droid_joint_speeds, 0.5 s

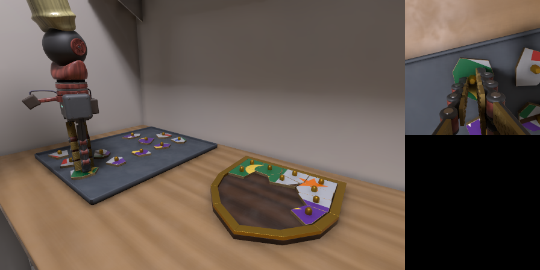R joints -1 17 48 101 -1 15 28, 462 10 34, 0 0 -100, 44 90 -1, 11. Torso joints 339. Base. Camera 127 -460 265, 88 37 -29, 39 -92 1

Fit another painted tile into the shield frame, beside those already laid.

[0.19, -0.10, -0.09, 0.03, 0.01, 0.15, -0.32, 1.00, 0.000, 0.000, 0.000, 0.000]
